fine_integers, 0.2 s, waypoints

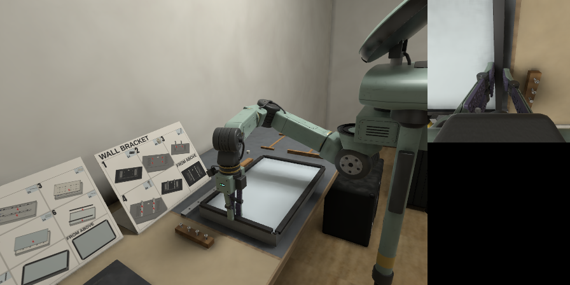R 505 343 66, 1 0 -100, 0 100 0, 16. Base. Camera 109 886 548, 60 -73 -34, -79 -61 -9
50496,34263,6637,23,31362,-7,1617,0,0,0

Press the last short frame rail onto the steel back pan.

50495,34263,5937,21,31364,7,45,0,-17,1
